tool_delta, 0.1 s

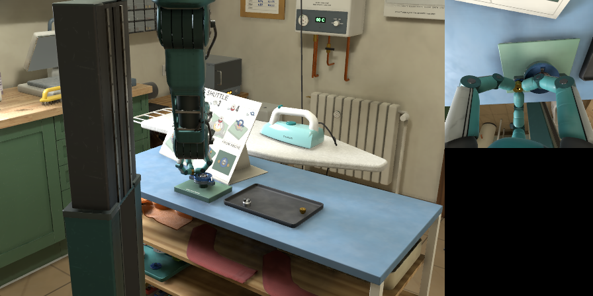R -94 633 1584, 0 100 0, 31 0 -95, 14, tips 0 -16 135, 13 7 135, -13 7 135. Base. Camera 691, 0 32 95, 100 -1 0

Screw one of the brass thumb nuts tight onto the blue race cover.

R501499500500500501499t500499500 B500500500
